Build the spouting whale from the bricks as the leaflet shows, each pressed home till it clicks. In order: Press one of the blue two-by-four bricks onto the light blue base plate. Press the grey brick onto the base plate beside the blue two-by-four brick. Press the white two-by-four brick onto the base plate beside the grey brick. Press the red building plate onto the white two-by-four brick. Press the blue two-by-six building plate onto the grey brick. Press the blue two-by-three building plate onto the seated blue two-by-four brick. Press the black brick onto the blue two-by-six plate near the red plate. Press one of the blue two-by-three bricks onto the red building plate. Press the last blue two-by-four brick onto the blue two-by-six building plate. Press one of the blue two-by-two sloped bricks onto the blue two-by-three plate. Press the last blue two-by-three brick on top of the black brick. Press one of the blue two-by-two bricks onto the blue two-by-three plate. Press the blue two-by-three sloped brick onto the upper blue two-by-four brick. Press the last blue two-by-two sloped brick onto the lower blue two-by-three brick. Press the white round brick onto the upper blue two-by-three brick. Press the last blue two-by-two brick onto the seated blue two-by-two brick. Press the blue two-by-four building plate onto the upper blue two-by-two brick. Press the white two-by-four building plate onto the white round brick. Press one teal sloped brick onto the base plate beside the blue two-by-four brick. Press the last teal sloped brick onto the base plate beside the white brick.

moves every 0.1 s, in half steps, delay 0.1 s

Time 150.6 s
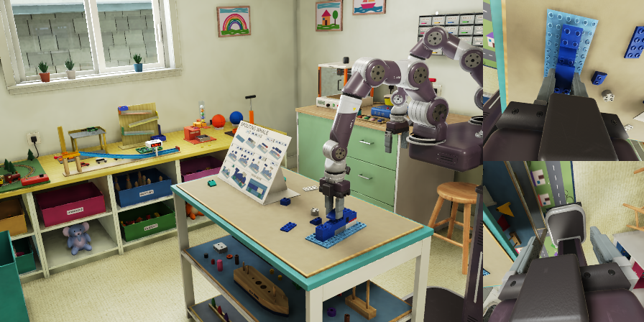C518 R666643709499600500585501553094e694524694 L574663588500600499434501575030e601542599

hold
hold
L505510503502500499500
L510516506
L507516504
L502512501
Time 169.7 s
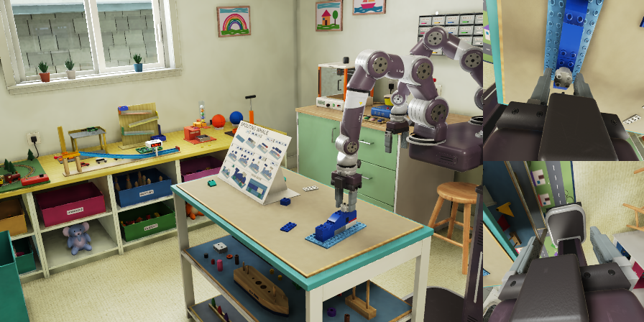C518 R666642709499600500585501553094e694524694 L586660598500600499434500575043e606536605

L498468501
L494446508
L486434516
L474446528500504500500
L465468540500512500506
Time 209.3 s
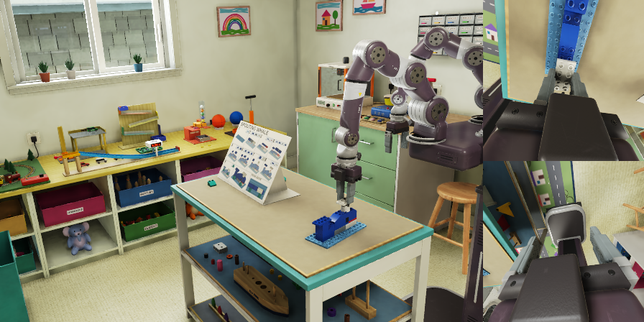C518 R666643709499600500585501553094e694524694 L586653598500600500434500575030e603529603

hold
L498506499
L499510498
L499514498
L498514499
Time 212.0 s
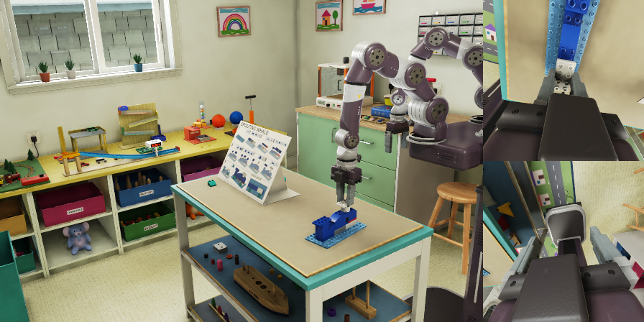C518 R666642709499600500585501553094e694524694 L586655598500600500434500575030e602530603

L498508501
hold
L500506500
L499506498
L499508498
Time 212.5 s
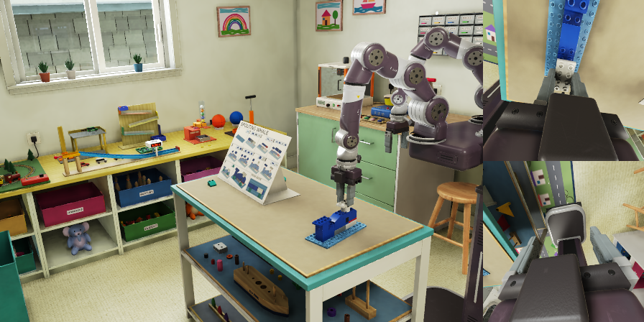C518 R666642709499600500585501553094e694524694 L586655598500600499434500575030e602531604

L499512498
L499516498
L500520500
L500522500
L500520500
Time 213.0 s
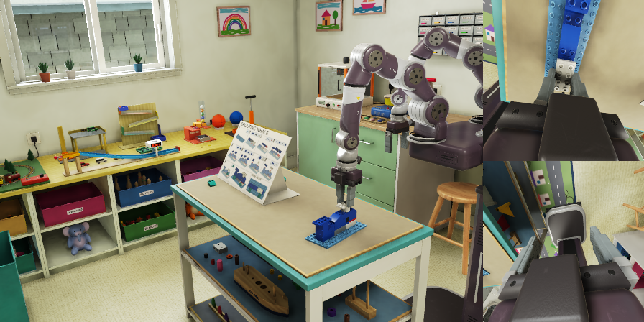C518 R666642709499600500585501553094e694524694 L586656598500600499434500575030e601532603

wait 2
L499512498
L500504500502500499512
L500502500
L499502498500500500500
hold
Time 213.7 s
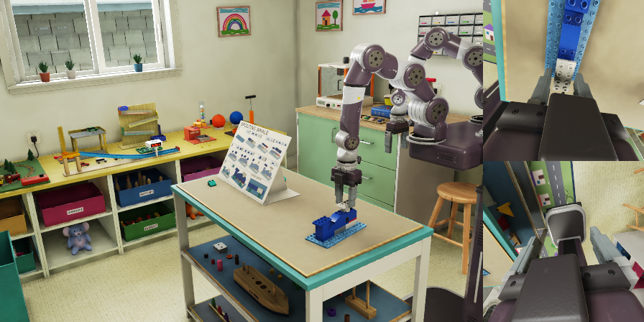C518 R665643709499600500585501553094e694524694 L586656598500600500434500575042e601531603

L498500499
L494484502500502500500
L488468501500508500500
L478466504500530500500
L466474505499552498500
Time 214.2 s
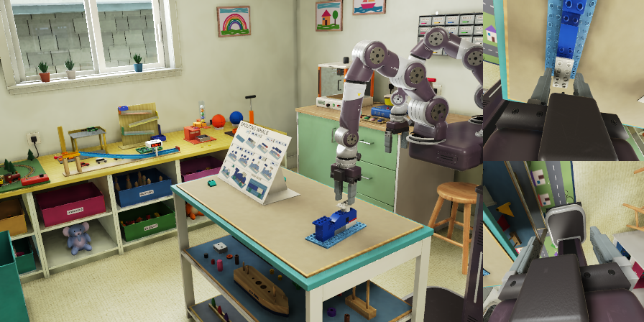C518 R666642709499600500585501553094e694524694 L584651598499600500438500579042e604527605

L456486506499564498500
L453498509500570500478
L453506509500574500500
L453508509500574500500
L453512509500574500500
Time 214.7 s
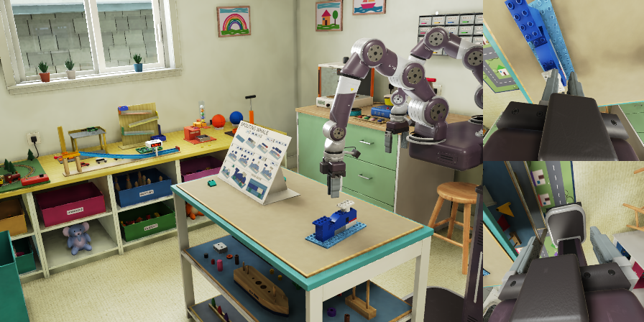C518 R666642709499600500585501553094e694524694 L573648601500600500496500600020e601529608

L452514507500572500500
L454516506500572500500
L455516508500574500500
L455516508501574502500
L452514507501574502500
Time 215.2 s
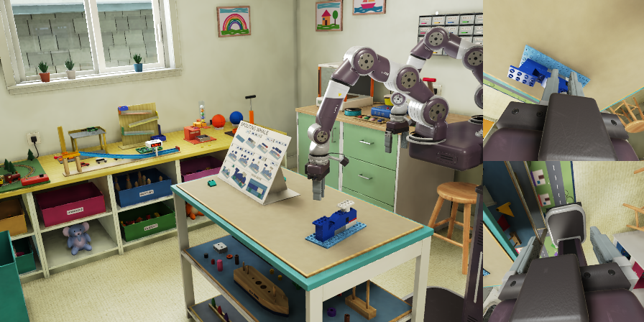C518 R666643709499600500585501553094e694524694 L561652603500600500560500580020e595536610

L452514507500572500500
L455514508500572500500
L455516508501574502500
L453516509501574502500
L455516508500574500500
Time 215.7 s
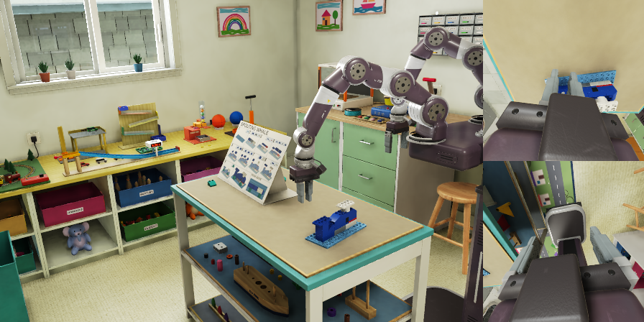C518 R666643709499600500585501553094e694524694 L549655605500600500597500524020e590544611

L455516508500574500500
L454516506501572502500
L454516506501572502500
L455518508501574502500
L455522508501574502500
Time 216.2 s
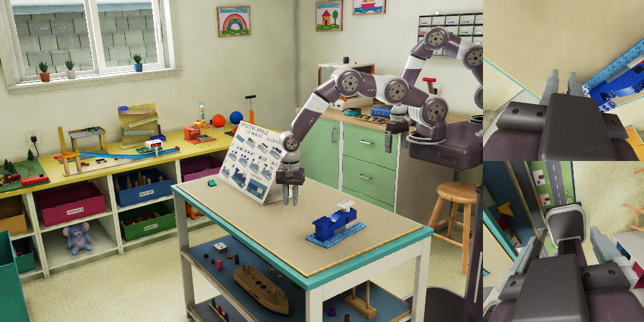C518 R666643709499600500585501553094e694524694 L536658607501600500590500457020e585554613

L458526507501572502500
L462530504499566502500
L470534504499548502500
L480534503500530500500
L490524501
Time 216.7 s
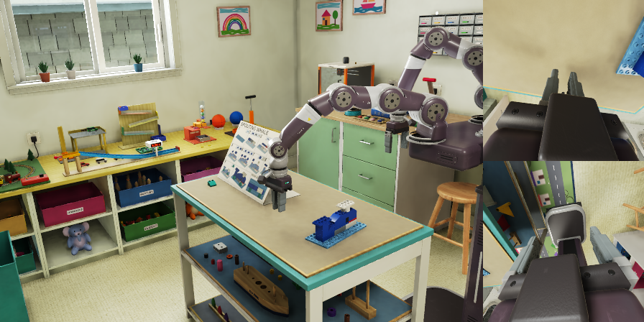C518 R666643709499600500585501553094e694524694 L527665609500600500554500416020e581567614

hold
L498504499501500502500
hold
hold
hold
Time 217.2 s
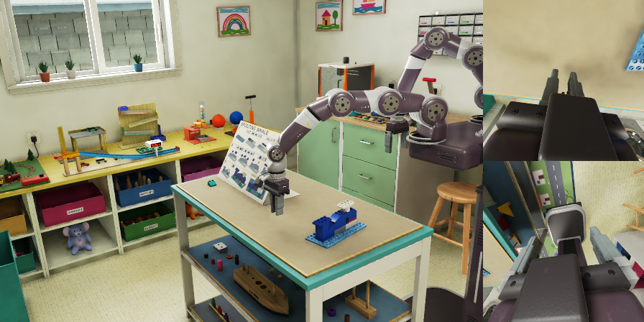C518 R666643709499600500585501553094e694524694 L526667609500600500551500414020e581568614

L499502498 B504500500
B511500500
B519500500
B526500500
B533500500
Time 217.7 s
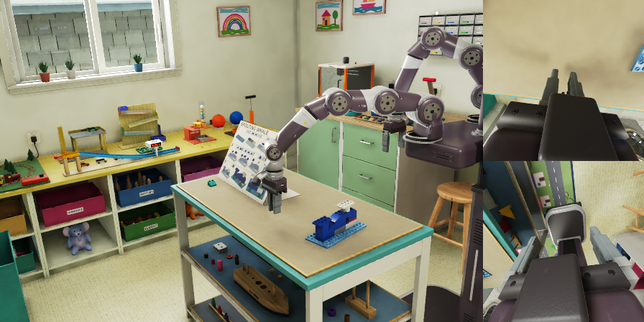C518 R662642715499600500585501553094e691524700 L523667615500600500551500414020e577568620

B540500500
B547500500
B552500500
B557500500
B561500500
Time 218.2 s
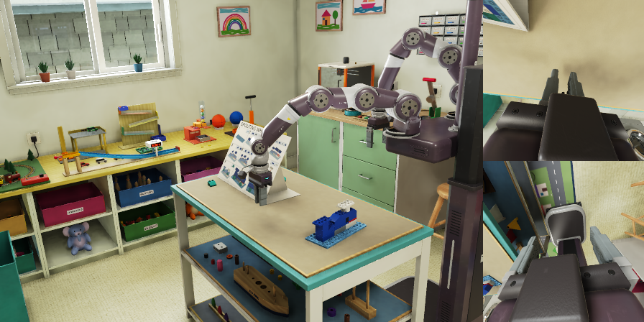C518 R648642737499600500585501553094e677524722 L509667637500600500551500414020e564568642

B564500500
B567500500
B569500500
B570500500
B570500500
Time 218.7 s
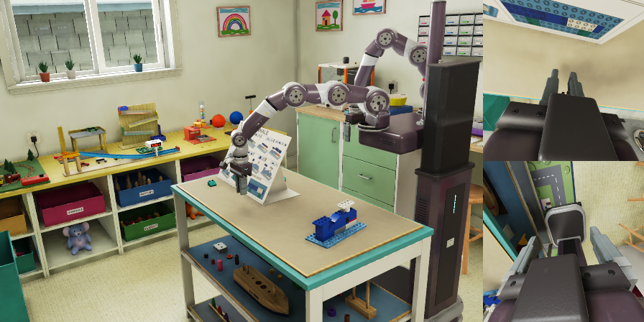C518 R629643768499600500585501553094e658524753 L490667668500600500551500414020e545568673

B569500500
B567500500
B564500500
B561500500
B557500500
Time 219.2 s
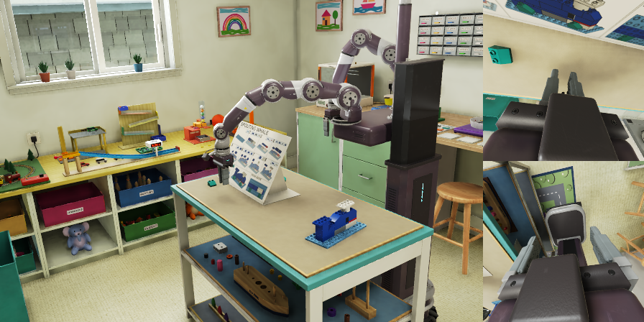C518 R609643801499600500585501553094e639524783 L469667701500600500551500414020e526568703

B552500500
B546500500
B540500500
B534500500
B527500500
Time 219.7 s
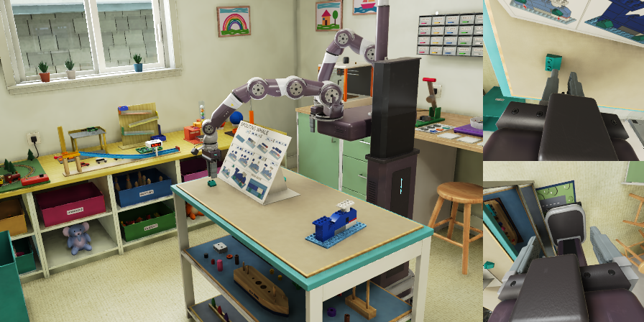C518 R598643818499600500585501553094e627524803 L458667718500600500551500414020e513568723

B519500500
B511501500
hold
hold
hold
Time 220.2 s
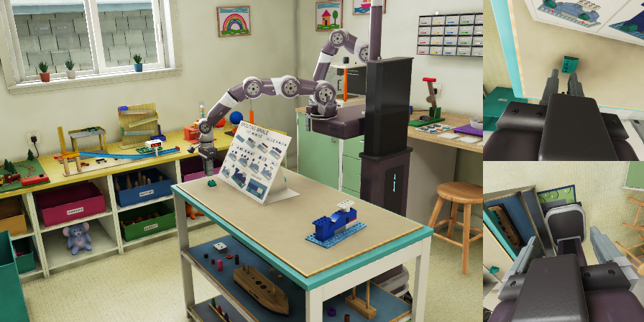C518 R595643822499600500585501553094e624524807 L455667722500600500551500414020e510568727

hold
hold
hold
L501508498
L506514498
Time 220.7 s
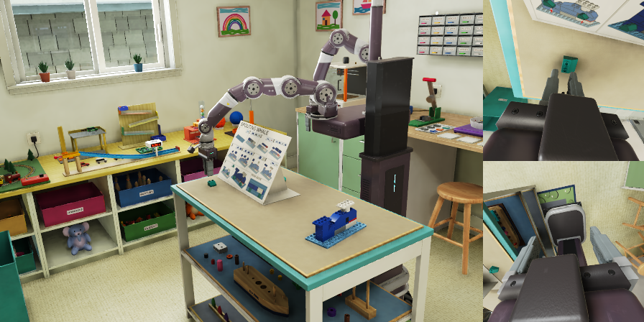C518 R595643822499600500585501553094e624524807 L456667722500600500551500414020e510568727

L506516498
L504514499
L501510498
hold
hold
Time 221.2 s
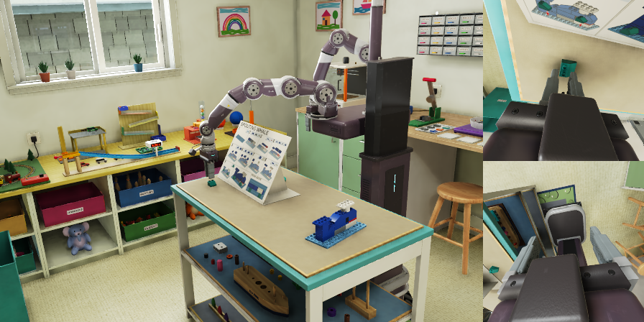C518 R595643822499600500585501553094e624524807 L457670722500600500551500414020e510569727

hold
L499512498500498500500
L499520498
L499522498
L499518498
L499514498
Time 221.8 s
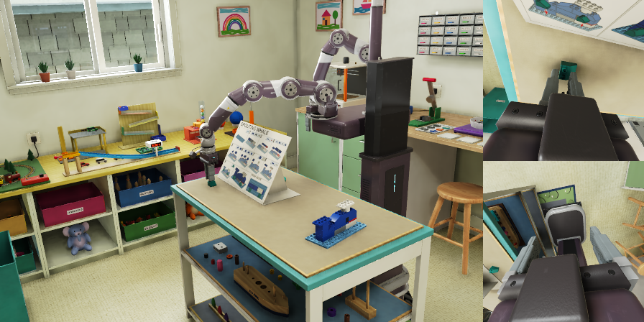C518 R595643822499600500585501553094e624524807 L457674722500600500552500414020e510573727

hold
hold
L500502500500500500479
hold
hold
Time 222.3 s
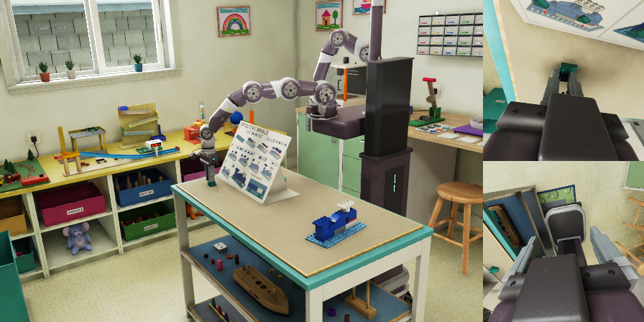C518 R595643822499600500585501553094e624524807 L457674722500600500552500414008e510573727

hold
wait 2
L501486498
L508464492500496500500
L522440482500482500500
L539424469502468499500
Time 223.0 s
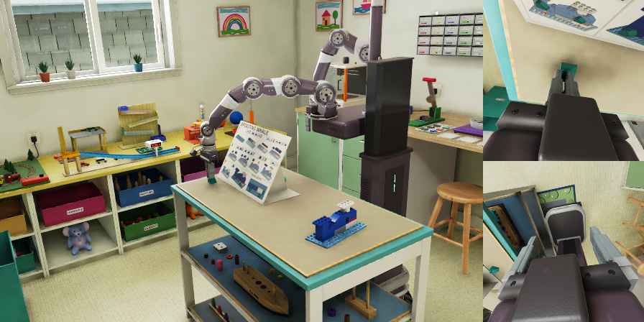C518 R595643823499600500585501553094e624524807 L459667720499600500556500417008e511564726

L552416461501458498500
L558418455501454498500
L560422453499452498500
L564424452499452496500
L564424452501452496500
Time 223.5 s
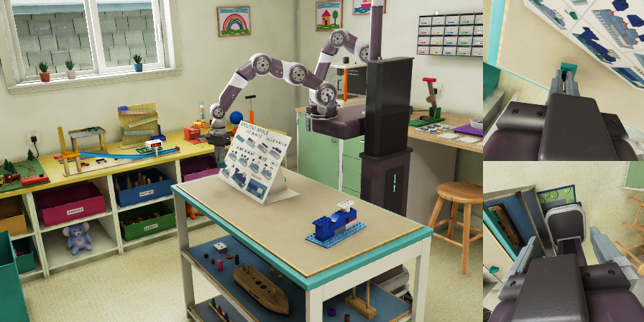C518 R595643822499600500585501553094e624524807 L476642708499600500587501451008e523538720

L562424452501452498500
L562422452499452498500
L562422452499452496500
L562424452501454496500
L561424450501454498500
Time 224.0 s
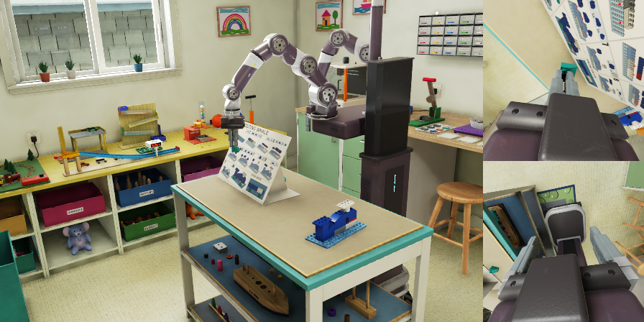C518 R595643822499600500585501553094e624524807 L492621696499600501600501492008e540520715

L562424452499454498500
L558428455499456498500
L544446465499470498500
L529466476501484498500
L513484486
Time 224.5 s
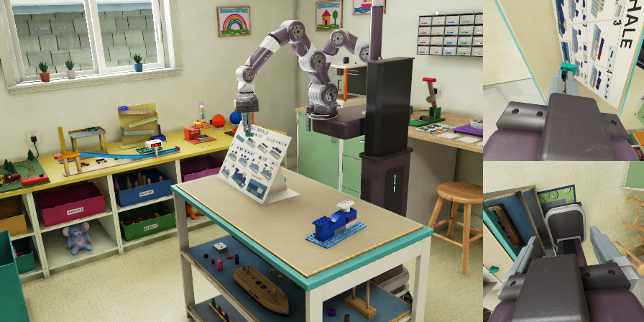C518 R595643822499600500585501553094e624524807 L504606687499600501598501519008e554510715

L502496493499498498500
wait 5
L498504499
hold
hold
hold
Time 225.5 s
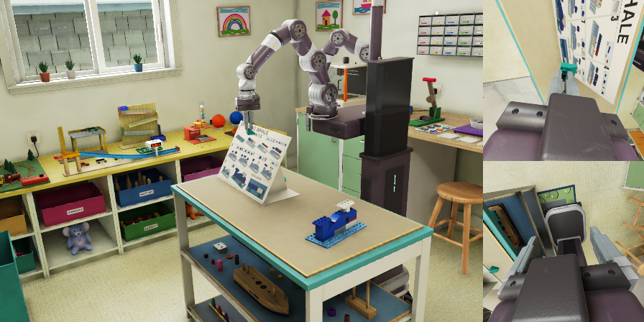C518 R595643822499600500585501553094e624524807 L504606687500600500598500520008e555510715

B498500500
B492500500
L499504498 B483500500
B473500500
B464500500
B456500500
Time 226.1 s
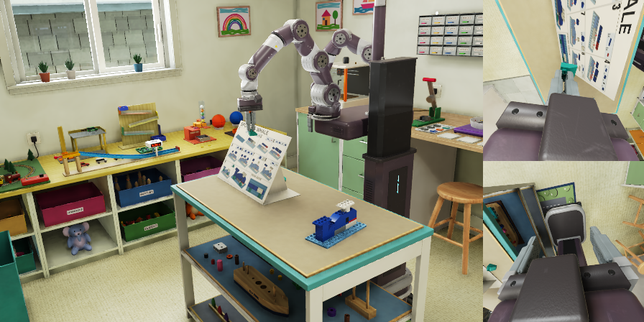C518 R599643816499600500585501553094e629524798 L509606680500600500598500520008e560510706

B449500500
B443500500
B438500500
B434500501
B432500501
